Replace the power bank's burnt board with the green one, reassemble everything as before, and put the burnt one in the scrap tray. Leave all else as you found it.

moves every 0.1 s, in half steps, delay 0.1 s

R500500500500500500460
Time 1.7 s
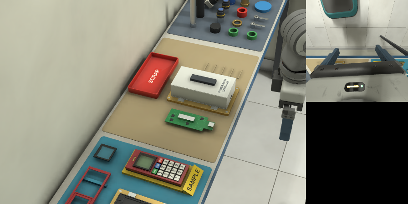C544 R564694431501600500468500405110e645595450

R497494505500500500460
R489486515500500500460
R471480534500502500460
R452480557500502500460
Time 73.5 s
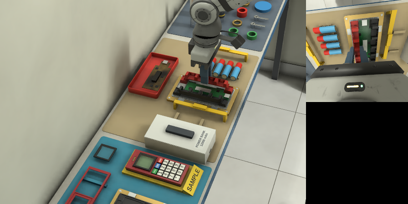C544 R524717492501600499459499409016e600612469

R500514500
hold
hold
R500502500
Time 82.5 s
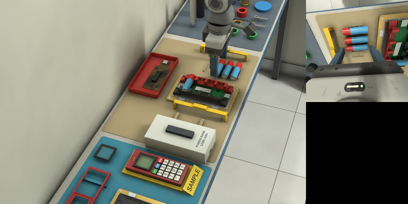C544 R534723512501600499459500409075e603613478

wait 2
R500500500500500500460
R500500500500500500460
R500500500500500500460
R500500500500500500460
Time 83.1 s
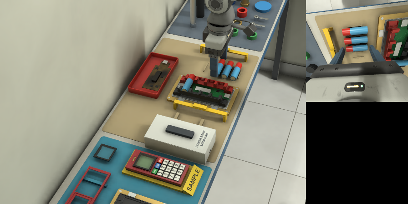C544 R535723512501600499459500409071e603613478

R500500500500500500460
R500500500500500500490
R500492500500500500490
R500480500500500500490
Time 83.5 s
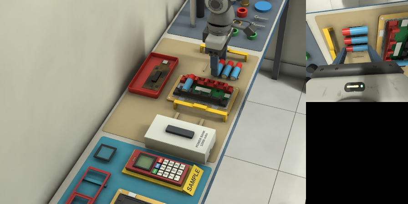C544 R535723512501600499459500409064e603613478

R492466488
R479456468
R460454444
R449458425
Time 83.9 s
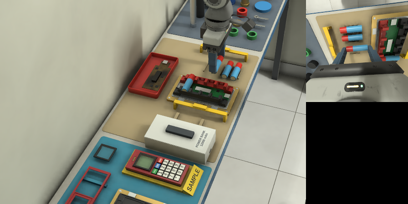C544 R532716508501600499459500409064e605611476

R442470418
R442482418
R453496432499498501500
R468508456
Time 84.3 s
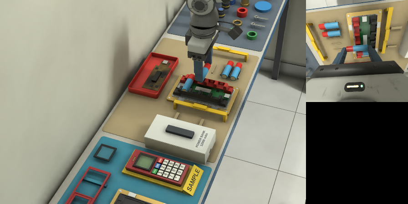C544 R521711492502600499459500409064e601612469

R484512477
hold
hold
hold
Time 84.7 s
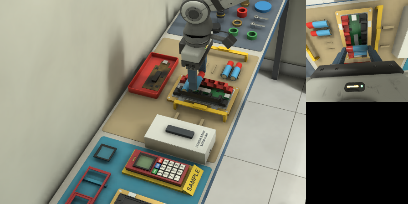C544 R518712488501600499460500408064e598613467

hold
R501504501
R501510501500502500500
R500516500
R500520500
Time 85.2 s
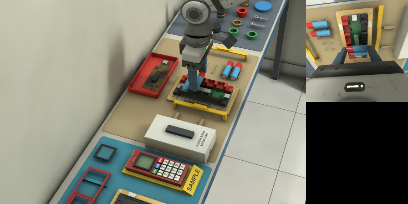C544 R518713488501600499459499409064e598614467

R500518500
R500514500
R500508500
hold
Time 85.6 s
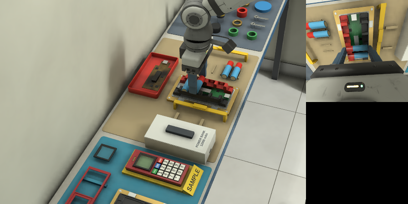C544 R518717488501600499459499409064e597615467

hold
R500502500500500500511
hold
hold
hold
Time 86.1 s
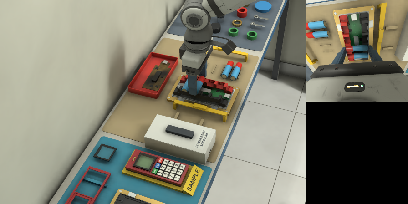C544 R518717488501600499459500409071e597615467

R500492500
R501478501
R514472512
R532476530
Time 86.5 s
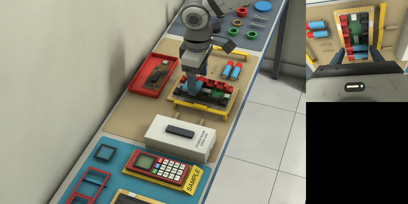C544 R518716488501600499459500409075e597614467

R555490553
R573502569
R581516575500498500500
R578526572
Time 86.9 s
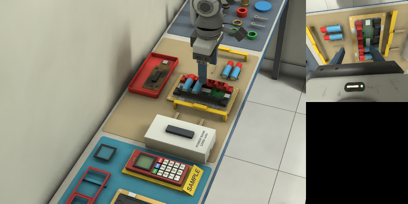C544 R527713497501600499459499409075e604610470

R563532559
R539530537
R519522518
R505512506
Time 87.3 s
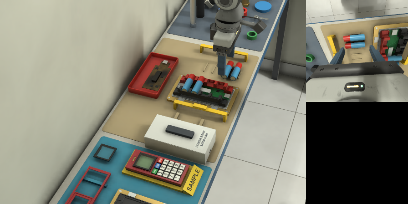C544 R540719509501600499460499409075e609609475

hold
R500500500
hold
hold
R500508500
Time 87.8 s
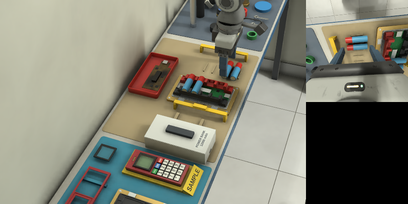C544 R541720510501600499460499408075e609609475

R500516500
R501514499499502499500
hold
R500500500
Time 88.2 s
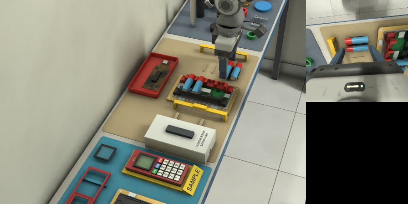C544 R541723510501600498459499409075e608610476

hold
hold
R500498500500500500460
R500498500500500500460
R500500500500500500460
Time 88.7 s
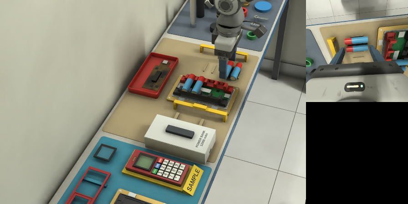C544 R541723510501600498459499409075e607610476

hold
R500500500500500500460
R500500500500500500490
R500492500500500500490
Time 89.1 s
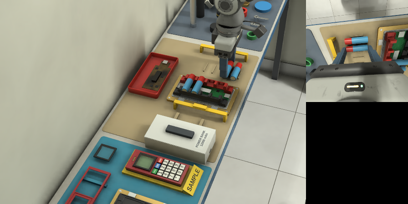C544 R541723510501600498459499409064e607610476

R500480500500500500490
R492466488
R479458468
R463454444
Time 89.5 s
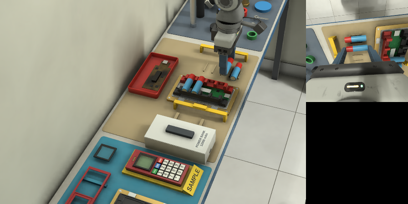C544 R540718508501600498459499409064e609609475

R450458424
R445468415500498500500
R444482413
R453496430
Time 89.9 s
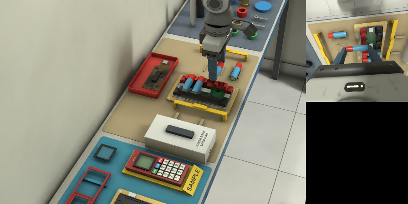C544 R530711494502600499460500408064e607608469

R470508454
R486512478
R495508491
hold
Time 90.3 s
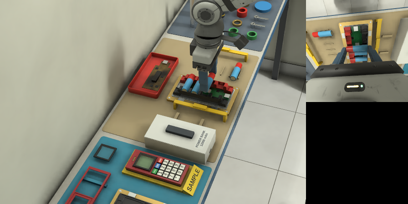C544 R524712485502600499460500408064e603610465

hold
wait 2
R501504501
R500508503500502500500
R499516501
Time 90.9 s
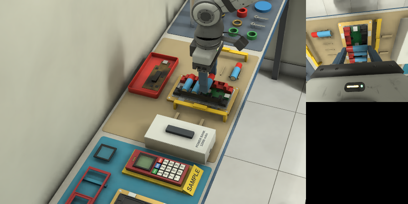C544 R524713485502600499460499408064e603610465

R500518500
R501518499
R500514500
R500510500
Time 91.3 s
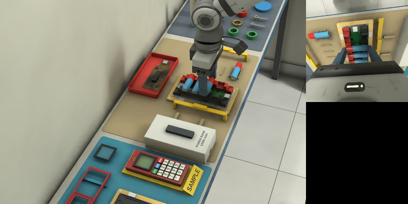C544 R524716485502600499459499409064e602611466

hold
hold
R500500500500500500511
hold
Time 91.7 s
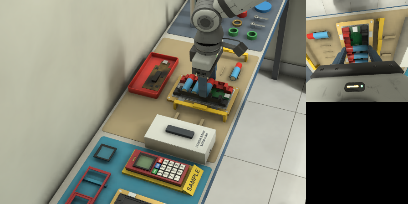C544 R524717485501600499459499409064e601611466

hold
hold
R500498500
R501486501
R505474503
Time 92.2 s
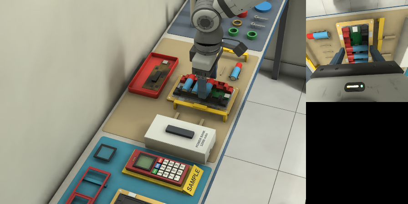C544 R524717485502600499459499409075e601611466

R522474521
R543484542
R563498564500498500500
R575508575
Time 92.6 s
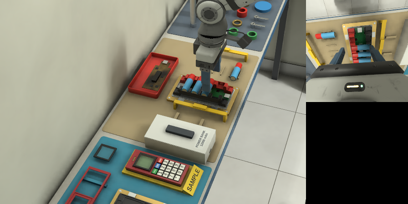C544 R528713489501600499459499409075e605609467

R578520575
R570530569
R550532549
R528528528501498499500
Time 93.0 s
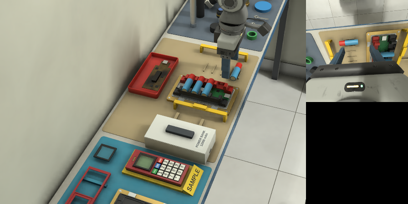C544 R543716503501600498460499408075e612606472

R511518509
hold
R500500500
hold
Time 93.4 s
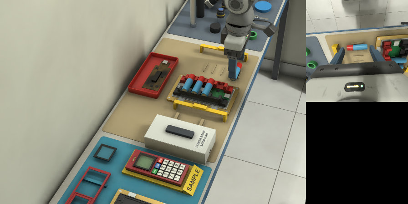C544 R547721507502600499461499408075e612607474

hold
hold
R500508500500502500500
R500516500
R500516500500502500500
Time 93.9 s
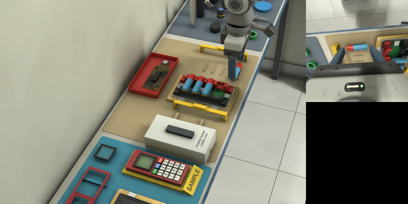C544 R546721507502600499460500408075e612607474

hold
hold
hold
R500498500500500500460
R500498500500500500460
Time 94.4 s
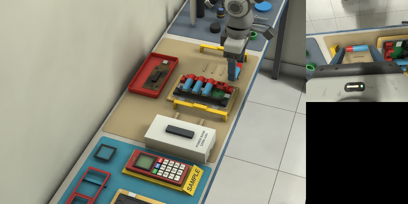C544 R546723507502600499459500409075e611607474

R500500500500500500460
R500500500500500500460
R500500500500500500490
R500500500500500500490
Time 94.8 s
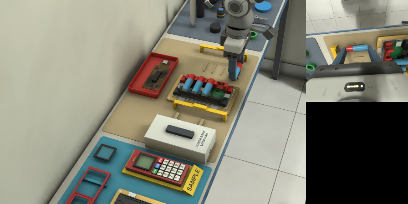C544 R546723507502600499459500409064e611607474

R500494500501500501490
R500482500
R492466488
R479456468
R465454443
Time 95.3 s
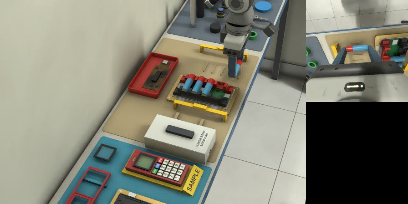C544 R545718506501600499459500409064e613606473

R453458424
R447468414
R445482412
R456496430497500500500
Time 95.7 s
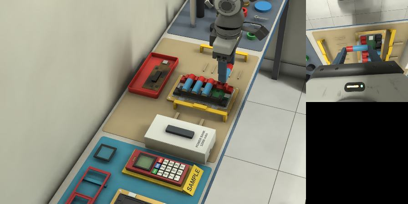C544 R536711491501600500459500409064e613605467

R470508454
R486512478
R495508491
hold
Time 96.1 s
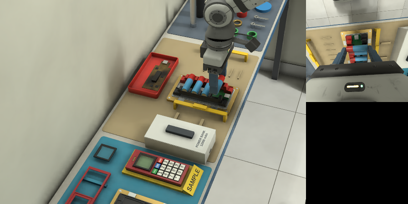C544 R531712482501600499459499409064e608607463

hold
hold
R501504501
R500510503
R499516501
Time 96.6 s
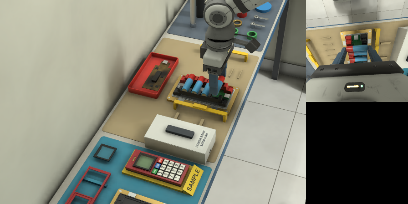C544 R531713482501600499459499409064e608607463

R500520500
R501518499
R501516499
R500508500
